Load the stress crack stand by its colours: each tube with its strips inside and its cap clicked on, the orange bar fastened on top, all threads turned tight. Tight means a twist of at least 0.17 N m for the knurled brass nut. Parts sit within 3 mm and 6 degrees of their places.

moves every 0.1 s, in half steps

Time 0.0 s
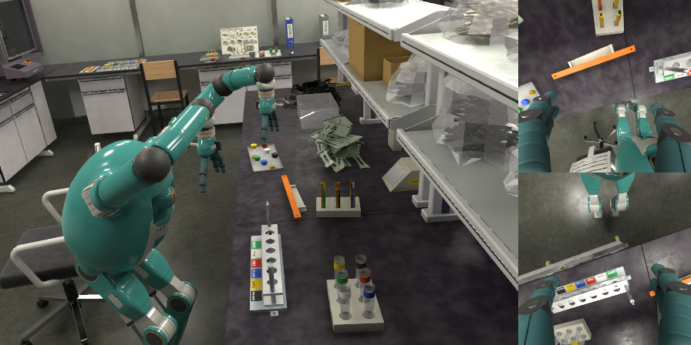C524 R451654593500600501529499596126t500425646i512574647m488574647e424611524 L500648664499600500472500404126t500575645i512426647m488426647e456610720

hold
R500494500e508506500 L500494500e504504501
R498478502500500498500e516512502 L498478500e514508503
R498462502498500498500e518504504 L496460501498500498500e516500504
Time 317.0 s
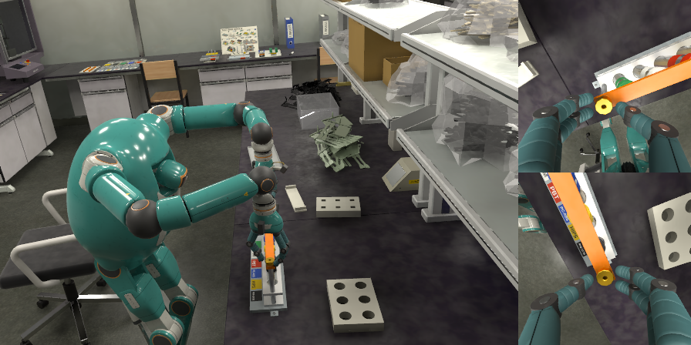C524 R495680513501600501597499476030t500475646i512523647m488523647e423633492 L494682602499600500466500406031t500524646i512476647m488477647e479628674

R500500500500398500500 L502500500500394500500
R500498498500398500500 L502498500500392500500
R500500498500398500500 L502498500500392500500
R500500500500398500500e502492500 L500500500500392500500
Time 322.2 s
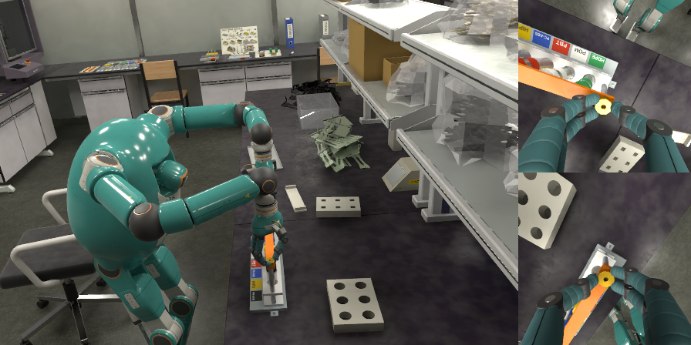C524 R496681513500600501416501446016t500483645i512516646m488516646e424635493 L494683602500600500469500595015t500517645i512485646m488485646e479628675

Lt500494498i500505499m500505499
hold
Rt500504499i500496499m500497499 Lt500497499i500503499m500503499
R500496500t500501500i500499500m500499500 L500498500t500499500i500500499m500500499
R500496500500496500500t500499500i500502500m500502500 L500498500500496500500t500501500i500499500m500499500
R500496500500488500500t500497500i500503500m500503500 L500498500500488500500t500503500i500497500m500497500
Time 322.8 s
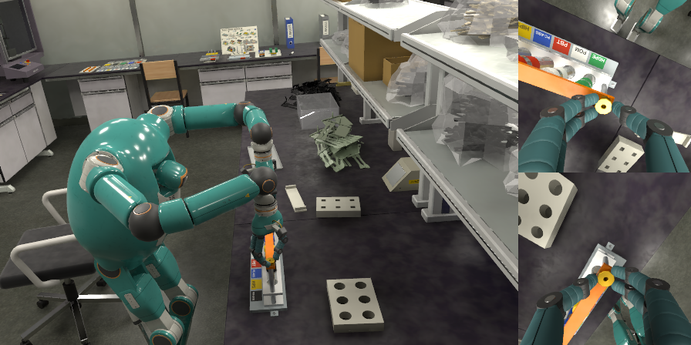C524 R496681513500600501417501444019t500481646i512518647m488517647e424635493 L494682602500600500466500594018t500519646i512484647m488483647e479628675

R500498500500462500500t500496499i500504499m500504499e500492500 L500498500500462500500t500504500i500496500m500496500
R498502502500424500500t500495500i500505500m500505500 L500500500500426500500t500505500i500493500m500494500
R498502502500400500500 L498500500500402500500
R498502502500394500500 L498502498500394500500
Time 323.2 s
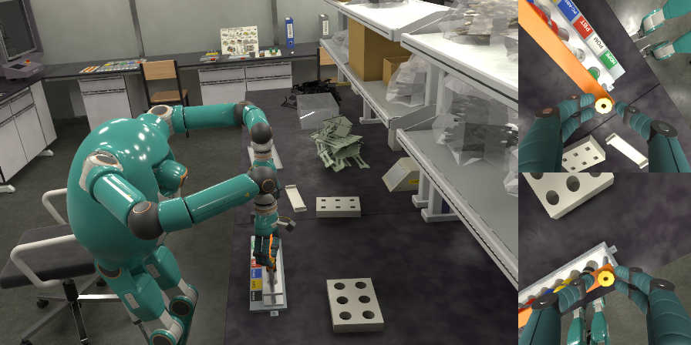C524 R496681514500600501463501407028t500477645i512522647m488522647e424634493 L494682602500600501420500560029t500524646i512477647m488478647e479628675

R498500500500392500500 L500500498500392500500
R498500500500392500500t500499500m500501500 L500498498500392500500
R498500500500392500500e500490498 L498498498500394500500
R498498500500392500500 L500500498500394500500
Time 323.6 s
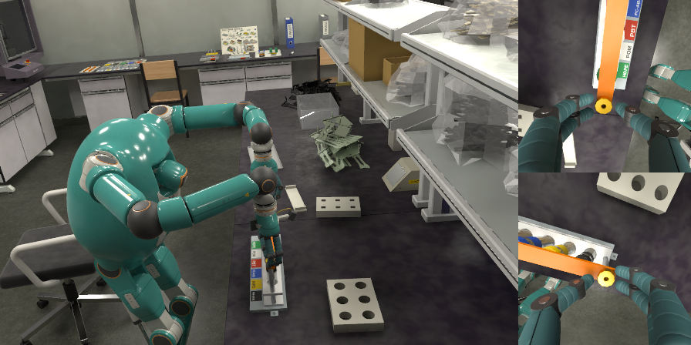C524 R495681514500600501543501410030t500476646i512523647m488523647e424633493 L494682602500600501402500483030t500524646i512476647m488477647e479628674

R500498498500392500500 L500500498500392500500
R500500500500392500500 L500498498500392500500
R500500500500390500500 L502500500500392500500
R498498498500390500500 L502500500500394498500
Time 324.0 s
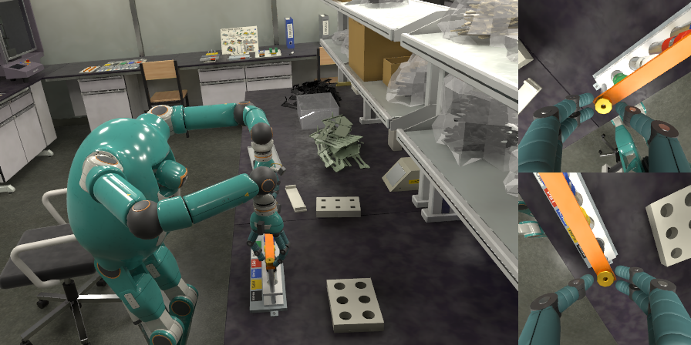C524 R495681514500600501595500470030t500476646i512523647m488523647e424633493 L494682602499600501445500416030t500524646i512476647m488477647e479628674

R500498498500392500500 L502500500500392498500
R500500498500392500500e498492500 L502500500500392500500
R500500500500392500500 L502500500500392500500
R502498498500392500500 L500500500500394500500
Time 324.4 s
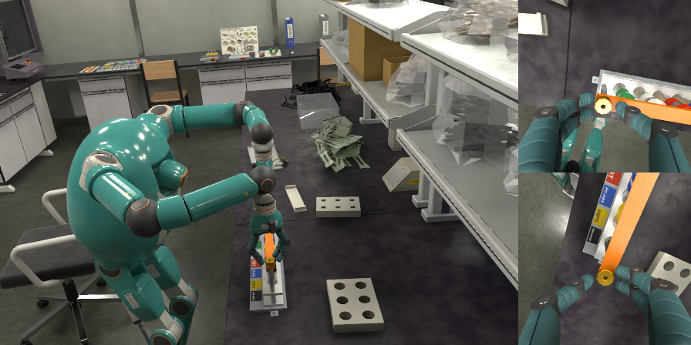C524 R495680513500600501587499550030t500476646i512523647m488523647e423632493 L494682602500600501524501403030t500524646i512476647m488477647e479627674

R502502500500390500500 L500502500500392500500
R502500500500392500500 L502498502500392500500
R502500500500392500500 L502498502500394500500
R502500500500392500500 L502500502500392500500
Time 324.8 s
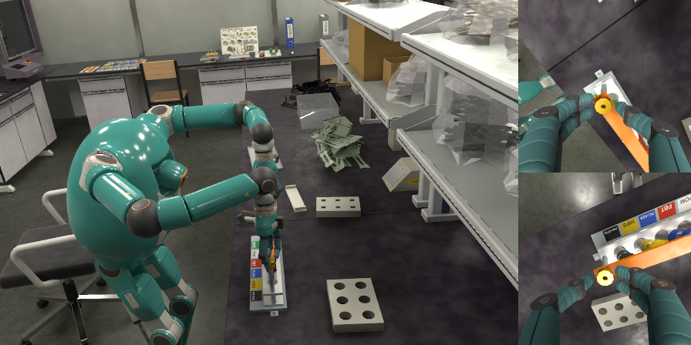C524 R495681513500600501522499597030t500476646i512523647m488523647e424632493 L495682602499600500587501451030t500524646i512476647m488477647e479627674

R500500500500392500500e500492498 L500500502500392500500
R500502500500392500500 L500500502500392500500
R502502500500416500500 L500498500500394500500
R502500500500460500500 L500498500500394500500
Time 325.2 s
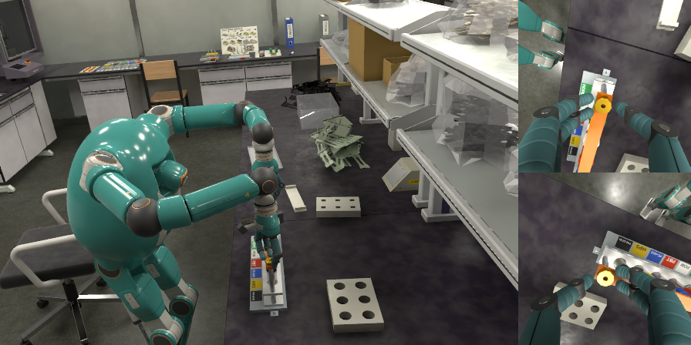C524 R496681513500600501456499590030t500476646i512523647m488523647e424632493 L495682602499600500595501530030t500524646i512476647m488477647e479627674

L498500502500394500500
L498502502500392500500
L500502500500416500500
L500502500500460500500
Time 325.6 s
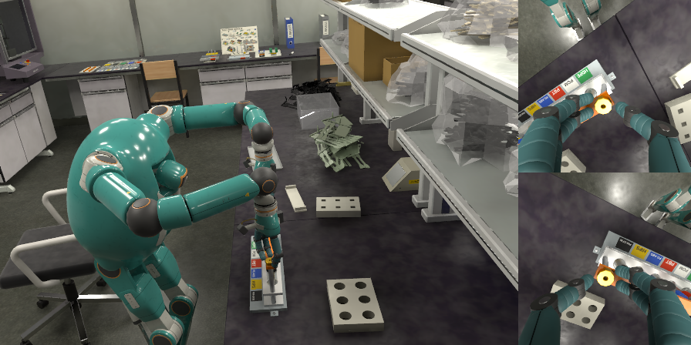C524 R496681513500600501455499589030t500476646i512523647m488523647e424632493 L494682602500600500556500583030t500524646i512476647m488477647e479627675

hold
hold
R500500498t500504500i500496500m500496500 Lt500495500i500505500m500505500
R498500498500502500500t500510500i500495500m500490500 L500500500500502500500i500506500m500506500
R498500498500508500500t500505500i500495500m500495500 L500500500500508500500t500495500i500506500m500506500
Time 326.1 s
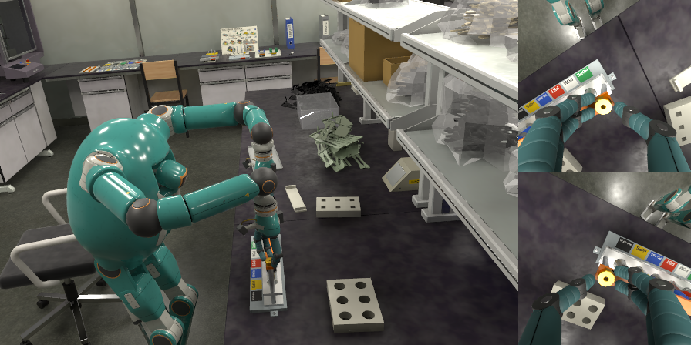C524 R496681513500600501456499590023t500480646i512520647m488520647e424632493 L494683602500600500555500583024t500521646i512480647m488480647e479627675

R500500498500518500500t500505500i500495500m500495500 L500500500500518500500t500495500i500506500m500506500
R500500498500552500500t500500499i500495500m500499500 L502500500500552500500t500495500i500506500m500505500
R498500500500588500500t500502499i500499499m500498499 L502500500500588500500t500497499i500503499m500503499
R498500500500606500500t500506498i500497499m500494498 L500500498500604500500t500493497i500505497m500506497
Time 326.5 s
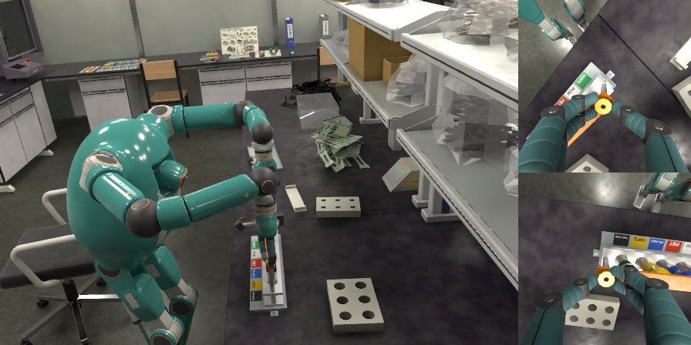C524 R495681513500600501493499600018t500482645i512516647m488518647e423632492 L495683602499600500583501556018t500518646i512483648m488483648e479627675

R500500500500610500500t500509497i500495498m500492497e498496500 L502500498500608500500t500491495i500507496m500508496
R500498500500608500500t500509497i500494498m500491497 L502500498500610500500
R500498500500608500500t500509497i500493498 L500498498500608498500t500490496i500508497m500509497
R500500500500608500500 L500498498500608498500i500508498
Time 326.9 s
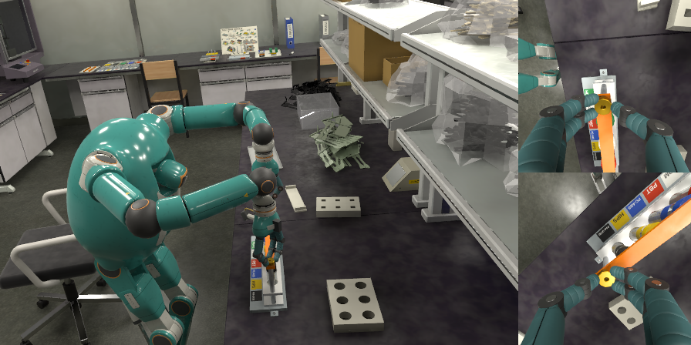C524 R495681513500600501569499573014t500484645i512516646m488517647e423632492 L495683602499600500597501478016t500517645i512484646m488484647e479628674

R500500500500608500500 L500498498500608500500
R502498500500608500500e500498500 L500498498500606500500
R502500500498610500500 L498498500500608500500
R502500500498610500500 L498498500500608500500
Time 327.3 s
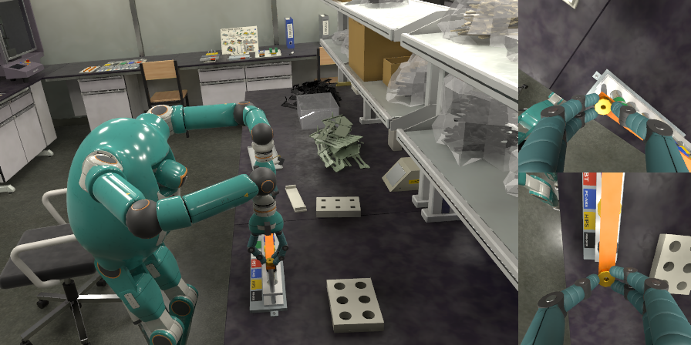C524 R495681513500600501600500500014t500484645i512515646m488516647e423633493 L494683602499600500551501414016t500517645i512485646m488484647e479628674

R502498500500610500500 L498498500500608500500
R500498498500610498500 L498498500500608500500
R500500498500610498500e498498498 L498498500500610500500
R502500498500608500500 L498498500500608500500
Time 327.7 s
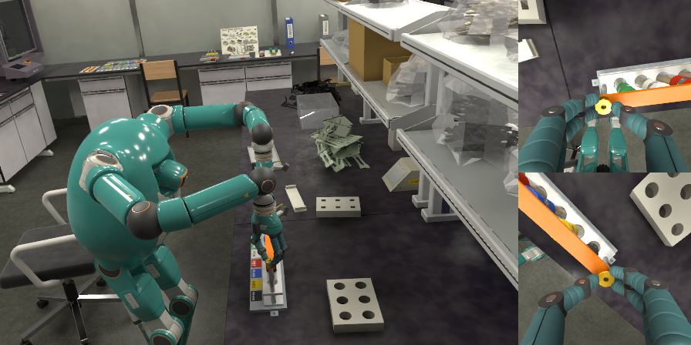C524 R495681514500600501567501426014t500484645i512515646m488516646e423634493 L494683602499600500471500404016t500518645i512485647m488484647e479628674

R502498498500610500500 L498498500500608500500
R500498498500610500500 L498498502500608500500
R500500498500608500500 L498498502500608500500
R500500498500608500500e502496500 L500498502500608500500
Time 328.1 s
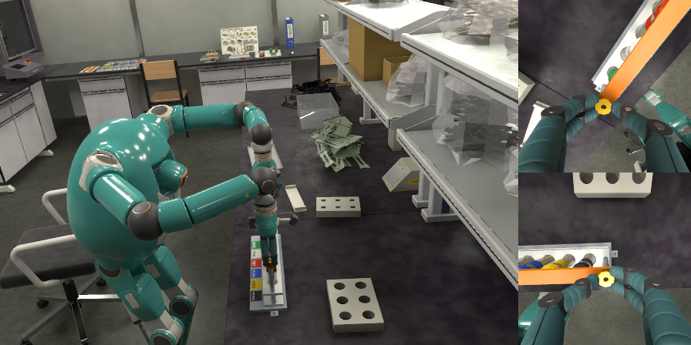C524 R496681514501600502491502400014t500484645i512515646m488516646e424635493 L494683602499600501410500456016t500518645i512485647m488484647e479628674

R500498498500610500500 L500498502500608500500
R500498498500610502500 L500498502500608500500
R500498498500602502500 L500498502500608500500
R500498498498562500500 L500498502500608500500
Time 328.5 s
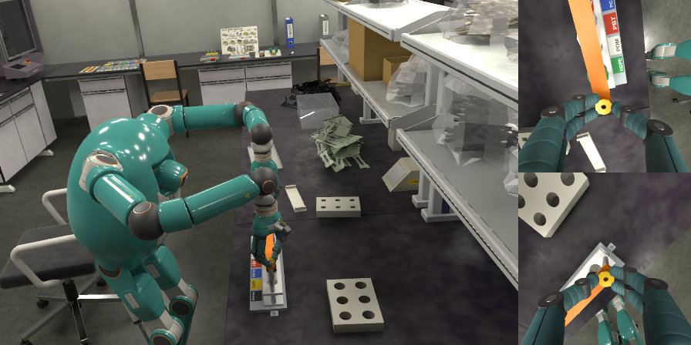C524 R496681513500600502422501438014t500484645i512515646m488516647e424635493 L494683602500600501407499536016t500518645i512485647m488484647e479628674

R500498498498522500500 L500498502500606500500
R498498500500504500500 L502498502500608500500
L502498502500600500500
L500498502500562500500
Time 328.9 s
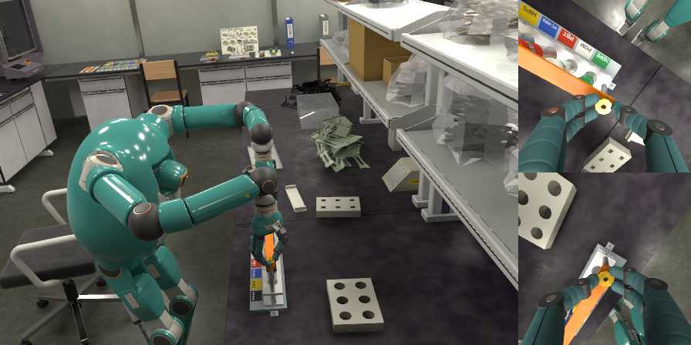C524 R496681513501600501416501446014t500484645i512515646m488516646e424635493 L494683602500600500460500592016t500517645i512485647m488484647e479628675

L500498502500522500500
hold
hold
R500498500t500508497i500496498m500495498 L500496500t500492497i500505498m500506498
R500496500500498500500t500503499i500499499m500498499 L500496500500498500500t500497499i500502499m500502499
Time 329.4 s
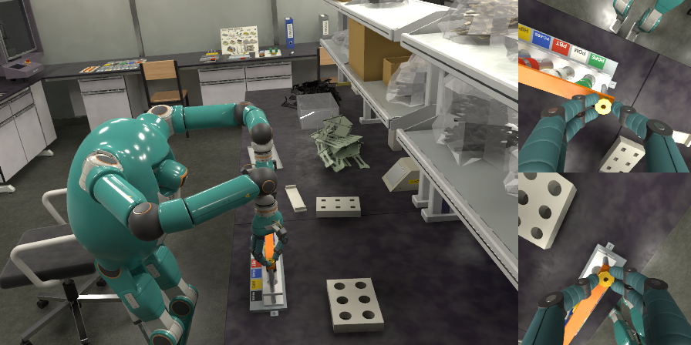C524 R496681513500600501416501446015t500484645i512515646m488516647e424635493 L494683602499600500469500595016t500517645i512484647m488484647e479628675

R500496500500490500500t500499500i500501500m500501500 L500496500500492500500t500501500i500499500m500499500
R500496500500478500500t500498500i500502500m500502500 L500496500500478500500t500502500i500498500m500498500
R500498500500446500500t500497500i500503500m500503500 L500496500500444500500t500503500i500497500m500497500
R500500502500412500500t500496500i500504500m500504500 L498500500500412500500t500504500i500496500m500496500
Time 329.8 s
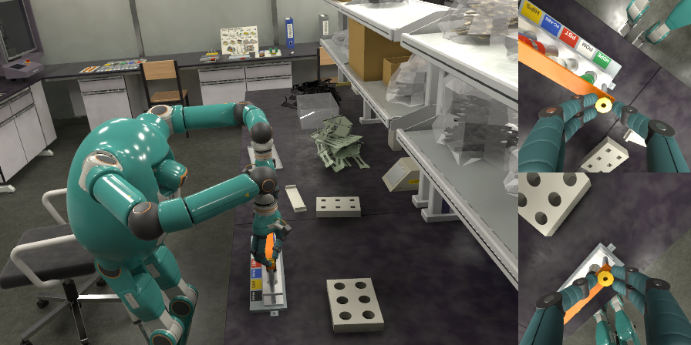C524 R496680513500600501436501423020t500481646i512517646m488519647e424635493 L494682602500600500442500581022t500520645i512482647m488481647e479628675

R500502502500396500500t500494500i500506500m500506500e500492498 L498502498500398500500t500504500i500494500m500495500
R498500502500394500500m500504500 L498502498500396500500t500503500
R498498500500394500500 L498500498500396500500
R498498500500396500500i500502500 L500498498500396500500t500501500
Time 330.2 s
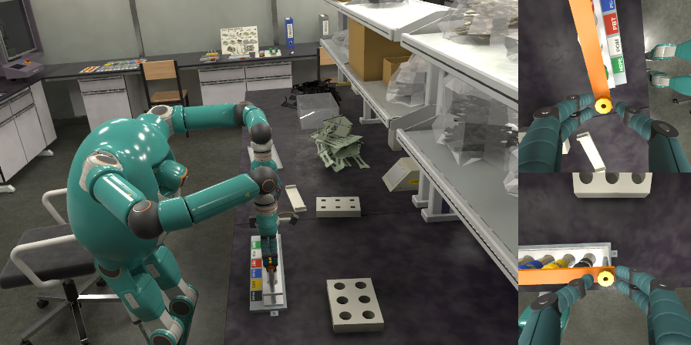C524 R496680514500600501511501401030t500476646i512522646m488523647e424634493 L494682602500600500401500516030t500524645i512477647m488477647e479628675

R498500500500394500500 L500498498500394500500
R498500500500394500500 L500500498500394500500
R498500498500394500500 L500500498500394500500
R498500498500394500500e498492498 L502500498500394500500
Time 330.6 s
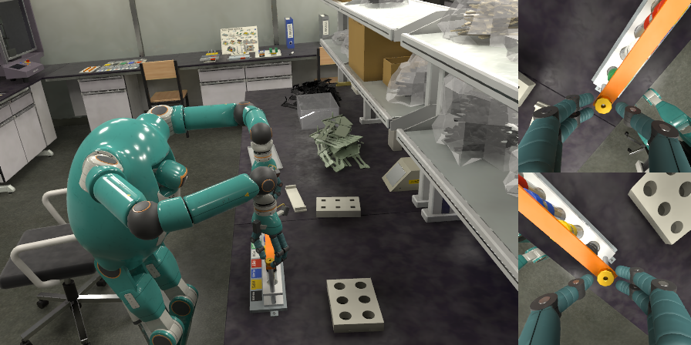C524 R495681514500600501579501439031t500475646i512523646m488523647e424634493 L494682602500600501420500440030t500524646i512476647m488477647e479628674

R500500498500394500500 L502500500500394500500
R500498500500394500500 L502498500500394500500
R500500500500394500500 L502500500500394500500
R500500498500396500500 L500500500500396500500
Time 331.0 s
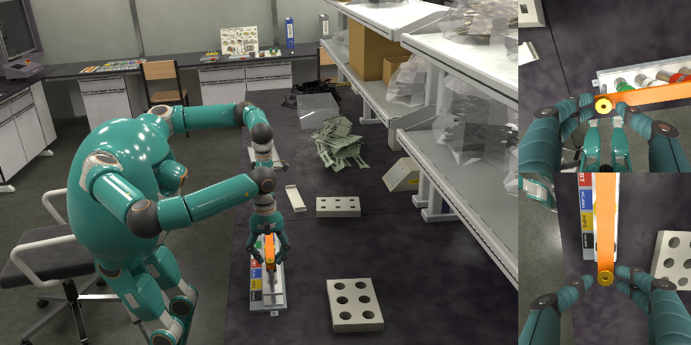C524 R495681513500600501599500515031t500475646i512523646m488523647e423633493 L494682602499600501488501401030t500524646i512476647m488477647e479628674

R500500498500396500500 L500500500500396500500
R500500498500394500500 L502500500500394500500
R502498500500394500500e500492500 L502500500500394500500
R502500500500394500500 L502500500500396500500e500490500
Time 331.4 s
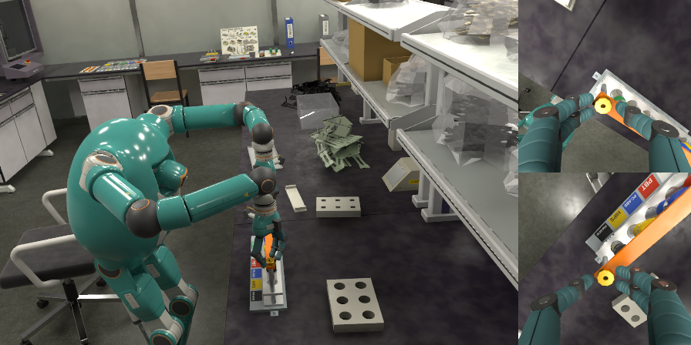C524 R495680513500600500558499582031t500475646i512523646m488523647e423632492 L494682602499600500563501422030t500524646i512476647m488477647e479628674

R502498500500394500500 L500498502500396500500
R500500500500396500500 L500498502500394500500
R502500500500394500500 L500500502500394500500
R502502500500394500500 L500500502500394500500
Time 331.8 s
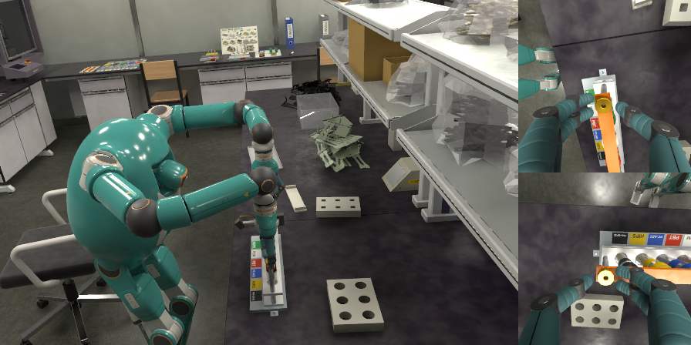C524 R496681513501600501482499598031t500475646i512523646m488523647e423632493 L495682602499600500600501491030t500524646i512476647m488477647e479626674

R502502500500394500500 L500500502500394500500
R502502500500402500500e500494500 L500500502500396500500
R500500500500440500500 L500502500500396500500
R500500500500478500500 L500502500500402500500
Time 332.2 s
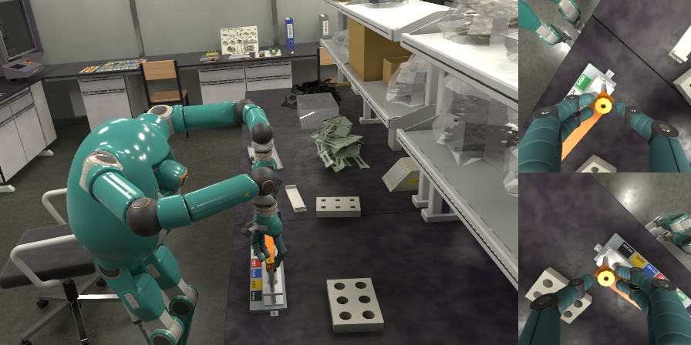C524 R496681513501600501431500573031t500475646i512523646m488523647e424631493 L495682602500600500576500565030t500524646i512476647m488477647e479626675

R500500500 L500502500500438500500
L500500502500478500500
hold
hold
Rt500504500i500496500m500495500 Lt500496500i500505500m500505500
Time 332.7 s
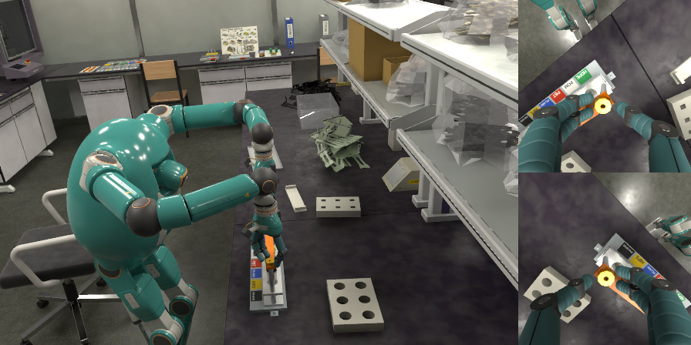C524 R496681513501600501431500572031t500475646i512523646m488523647e424632493 L495683602500600500563500577030t500524646i512476647m488477647e479626675

R500500500500502500500t500508500i500492500m500492500 L500500500500502500500t500490500i500511500m500506500
R500500498500508500500t500504499i500498500m500497499 L500500500500506500500t500495500i500506500m500506500
R500500498500518500500t500503500i500498500m500497500 L500500500500518500500t500495500i500506500m500506500
R500500500498550500500t500505500i500495500m500498500 L500500500500552500500t500498499i500503499m500502499
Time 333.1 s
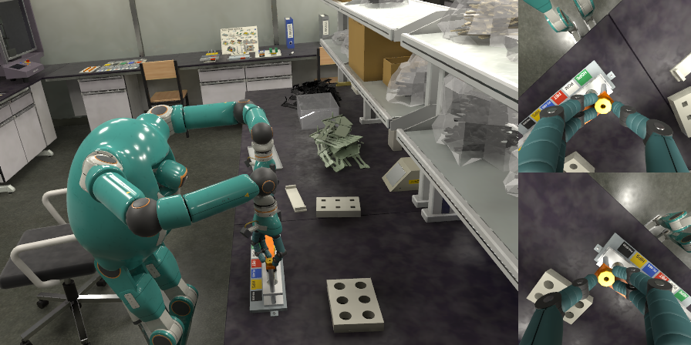C524 R496681513501600501436500577021t500481645i512519646m488519647e423632493 L494682602500600500568500573018t500518646i512482648m488483647e479626675

R498500500498582500500t500504500i500495500m500500501 L500500498502584500500t500494498i500506498m500503498
R498500500500596500500t500502500i500499500m500499500 L500500498502598500500t500493497i500507497m500504498
R500500500502600500500t500503499i500498499m500496499 L500500498500602500500
R500500500500602500500t500507497i500495498m500493498e498498498 L500500498500602500500t500493498m500504499
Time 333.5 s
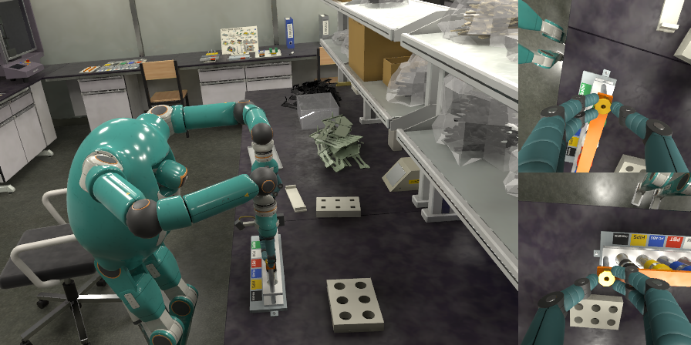C524 R495681513500600501499499600017t500483646i512517647m488518647e423633493 L495683602500600501599500512015t500517645i512484647m488484646e479626674

R498500500500602500500t500509496i500493497m500492497 L500500498500602500500
R500500500500600500500 L500498498500602500500
R500500502500600500500t500508497i500493498m500494498 L498498498500604500500
R500500502500600500500t500507498i500494499m500495499 L498500498500602500500
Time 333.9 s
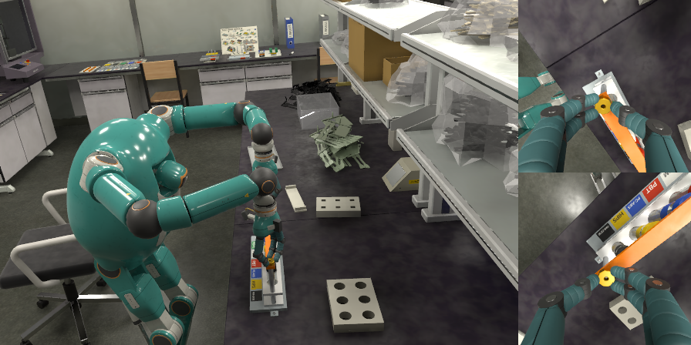C524 R495681513500600501569500573015t500484645i512516646m488516646e423633492 L495683602500600501579500439015t500517646i512484647m488484646e479627674

R500498502500602498500t500508497i500494498e498496500 L498500498500602502500
R500500500500602500500t500509497i500493498m500494498 L498500500500602502500t500492497i500506498m500504499
R500500500500600500500t500510496 L498500500500602500500t500491496i500507498m500505498
R500500502500600500500 L498500500500602500500t500492497i500506498
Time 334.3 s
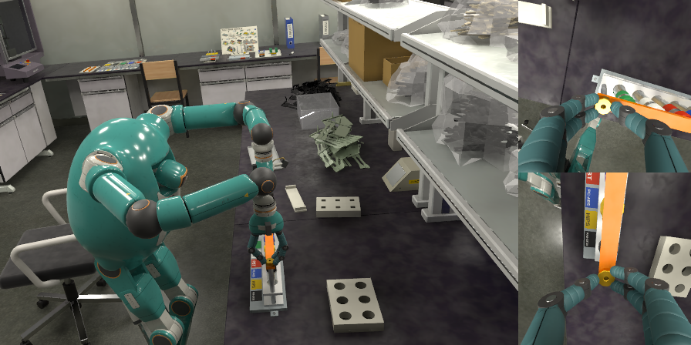C524 R495681513500600501600500505015t500484645i512516646m488515647e423633493 L494683602499600500514501401015t500517645i512484647m488485646e479627674

R502500500500600500500 L498498500500602500500t500491497i500507498
R502500500500600500500t500508497i500494498m500495498 L498498500500602500500t500490496i500508497m500506498
R502500500500602500500t500507497i500495498m500496498e500496500 L498500502500604500500t500493498i500506498m500503499
R502500500500602500500t500509497 L498500502500602500500
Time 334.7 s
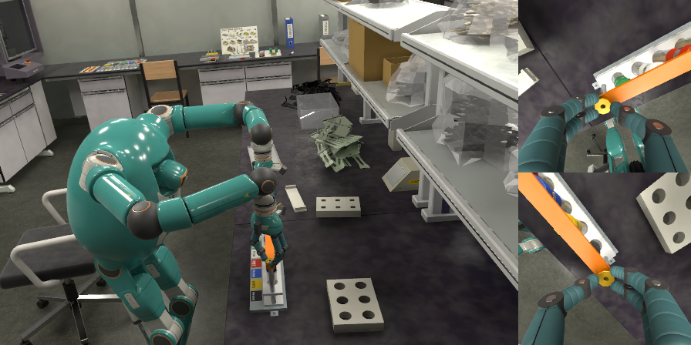C524 R495681514500600501575501434015t500484645i512516646m488515646e424633493 L494683602499600501440500420014t500516645i512484647m488485646e479627674

R502500500500602500500t500510496i500494498m500495498 L500498502500602500500t500493497i500507498m500504499
R502500500500600500500t500511496 L500500502500604500500t500491497
R502500500498600500500m500494498 L500500502500602500500t500490496i500510497m500504499
R502500498498602500500 L502500500500602500500
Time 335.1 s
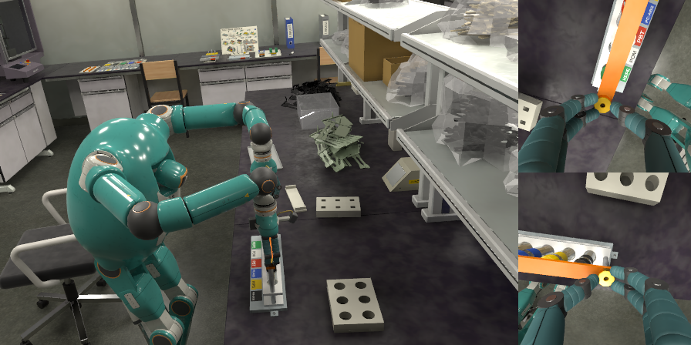C524 R495681514500600501509501400014t500484645i512516646m488516646e424634493 L493683602499600501401500484015t500516645i512483647m488485646e479627675

R502500498500594500500t500507498i500495499m500496499e500498498 L502500500500602500500t500492497i500509497m500503499
R502500498500558500500i500495498m500495499 L502500500500604500500t500491497i500510497
R500500498500520500500m500495499 L502500498500596500500t500490496m500503498
Rt500508497 L500498496500560500500i500512496m500501499
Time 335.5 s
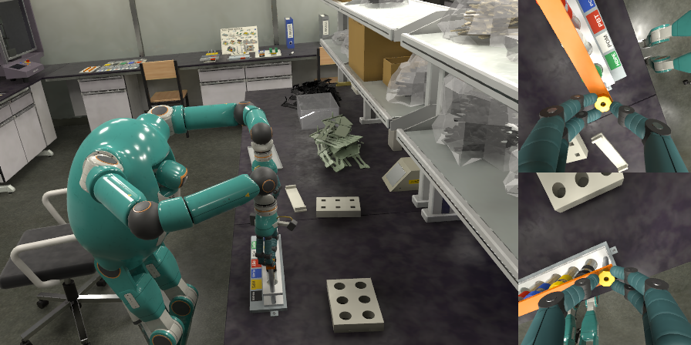C524 R496681514500600501464501407015t500484645i512516646m488517647e424634493 L494683603500600501417499556013t500516645i512482648m488488645e479628675

R500500498t500509497i500494498m500493498 L496498494498524500500m500499500
Rt500510496i500493498
L498500496
Rt500508497i500495498m500495498 Lt500493497i500510497
Rt500502499i500498499m500498499 L498500498t500498499i500503499
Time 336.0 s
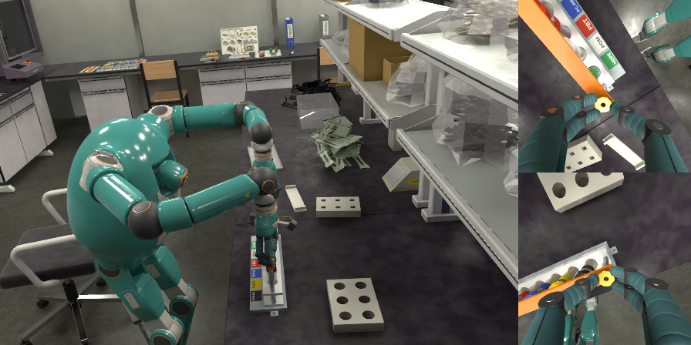C524 R496681514500600501465501406015t500484645i512516646m488516647e424634493 L494682603500600500423500564014t500516645i512482648m488487645e479628675

R500500500500498500500t500499500i500501500m500501500 L500500500500498500500t500501500i500499500m500499500
R500500500502492500500t500498500i500502500m500502500 L500500500500490500500t500502500i500498500m500498500
R500500500500480500500t500497500i500504500m500504500 L498500500500478500500t500503500i500497500m500496500
R498500500500446500500t500496500i500505500m500505500 L498500498500450500500t500504500i500496500m500495500
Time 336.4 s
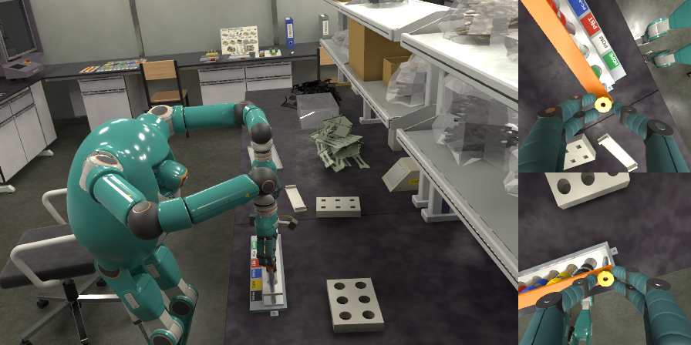C524 R496681514500600502477502403021t500481646i512518646m488519647e424634493 L494682603500600500416500553020t500519645i512479648m488484645e479628675

R498500502500410500500t500493500i500506500m500506500 L498500498500422500500t500506500i500495499m500492501
R498500500500394500500t500495500i500504500m500504500 L498500498500408500500i500497499m500493501
R498500500500392500500 L498500498500406500500i500499499
R500500500500392500500 L500500498500406500500
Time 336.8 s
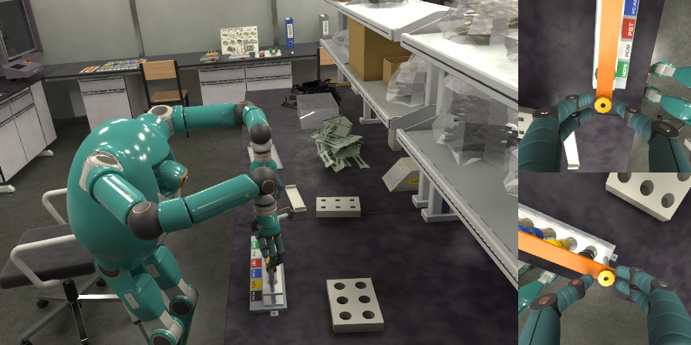C524 R495681514500600501553501415031t500475646i512523647m488524647e424634493 L494682602500600500401500488030t500524645i512476647m488477646e479628675

R500500498500392500500e498492500 L500500498500406500500
R500500498500392500500 L500500498500406500500
R498498498500392498500 L502500496500406500500
R498504500500392500500 L502502498500406500500
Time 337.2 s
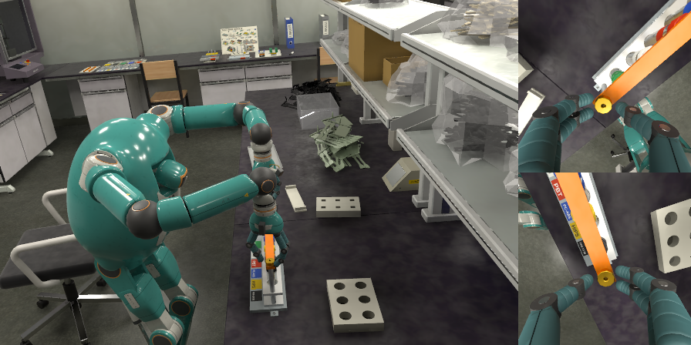C524 R495681513500600501598500481031t500475646i512523647m488524647e423633493 L494683602500600501433501425031t500524645i512476647m488477646e479627674

R500502498500398500500 L502500498500406500500
R500502500500436500500 L502500500498406500500
R500500500 L502502500498412500500
L502502500500444500500
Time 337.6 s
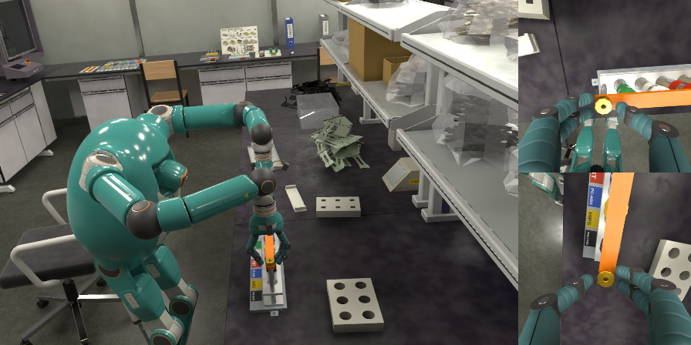C524 R495681513500600501598500520031t500475646i512523647m488524647e423633493 L494683602500600500493500400031t500524645i512476647m488477646e479628674

hold
hold
hold
R500502500t500509500i500492500m500491500 L498500500t500492500i500508500m500508500
R498502498500502500500t500504499i500497499m500496499 L498500500500502500500t500497499i500503499m500502500
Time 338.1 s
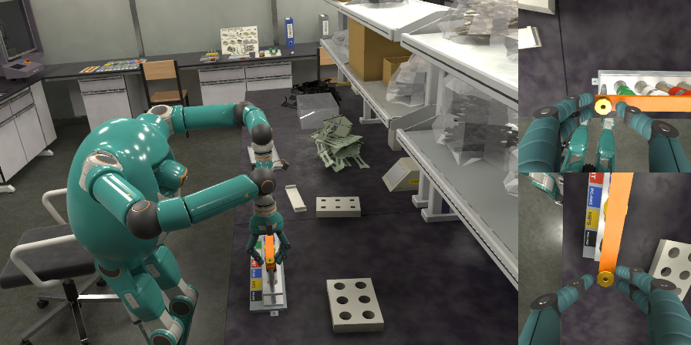C524 R495681513500600501598500519028t500477646i512522647m488522647e423633493 L494683602500600501496501400028t500523645i512478647m488478646e479628674

R498502498500506500500t500515495i500488497m500488496 L500500500500506500500t500486495i500511497m500510497
R500500500500518500500t500505500i500495500m500494500 L500500500500518500500t500495500i500505500m500504500
R500500502500554500500t500500501i500500501m500499500e500494500 L500500500500554500500t500501501i500503501
R500500502500590500500t500512495i500491497m500490497 L498500502500590500500t500495498i500504499m500504499
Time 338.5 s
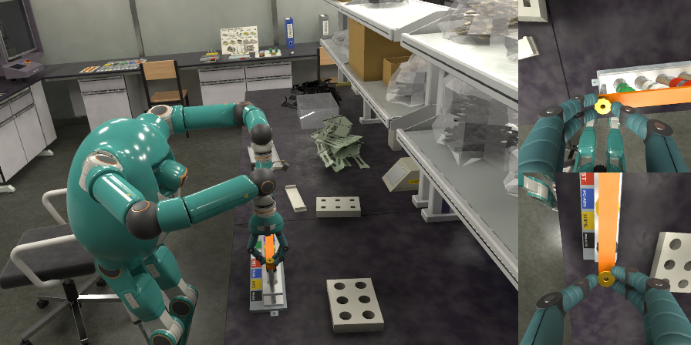C524 R495681513500600501600500499018t500482646i512517647m488517647e423633492 L494683601500600501476500403017t500518645i512483647m488483646e479628674

R500500502500604500500t500525486i500482491m500479490 L498502502500604500500t500481490i500515493m500514494
R502500500500608500500t500529483i500478489m500476488 L500502500500608500500t500472485i500521490m500519491
R502498500500610500500 L500500500500610500500t500474486i500521490m500516493
R502498500500602500500t500530483i500477490m500475489 L500498502500602500500t500473485i500523490m500518492
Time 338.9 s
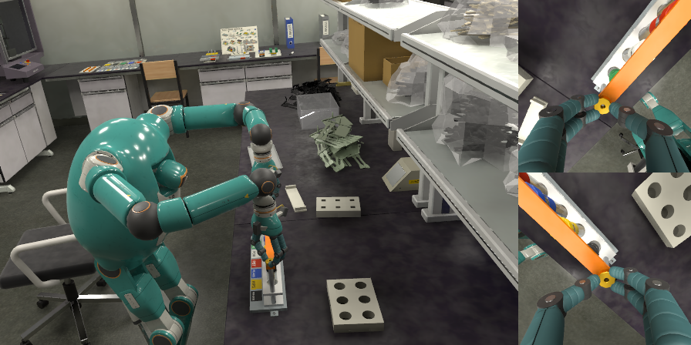C524 R495682514500600501569501427012t500485644i512514645m488515645e424634493 L493683602500600501414500450012t500514643i512484645m488487645e479628674

R500498498500564500500 L502500500500564500500t500473484i500524488m500519491
Rm500474488 Li500525488
R500498496500506500500 Lt500474485
hold
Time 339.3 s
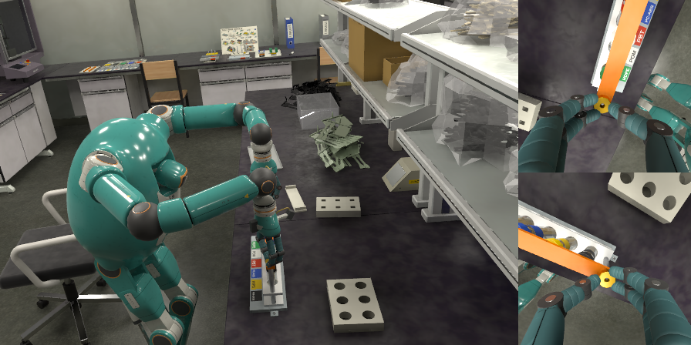C524 R495682514500600501547501412012t500486644i512514646m488516646e423635493 L493683602499600501403499475011t500513642i512483646m488487645e479628674

R500498496498510500500t500528484i500478489m500474488e500492498 L504500498500510498500
R500498498498546500500 L504500498500548498500
R500498498500580500500 L504500498498578500500
R500498496500560502500 L504500496498560500500t500475486i500527486
